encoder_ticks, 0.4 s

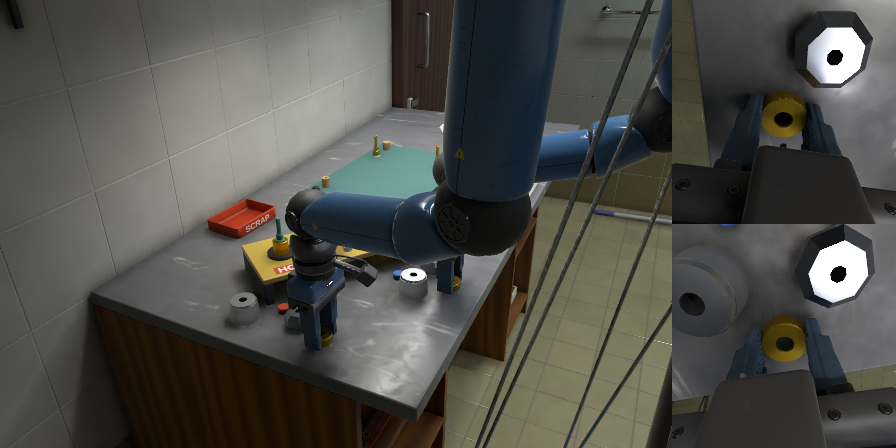R joints -30 -4 81 0 -77 11, 349 -58 14, 0 0 -100, 33 -94 0, 38. L joints 1 -5 82 0 -77 18, 388 221 14, 0 0 -100, 33 -94 0, 38. Torso joints 845. Base. Camera -235 653 601, 71 -54 -45, -63 -78 -5
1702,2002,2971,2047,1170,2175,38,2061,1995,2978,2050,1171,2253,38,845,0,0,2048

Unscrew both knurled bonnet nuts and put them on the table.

1702,2001,2972,2047,1170,2175,49,2061,1995,2976,2050,1173,2253,49,845,0,0,2048
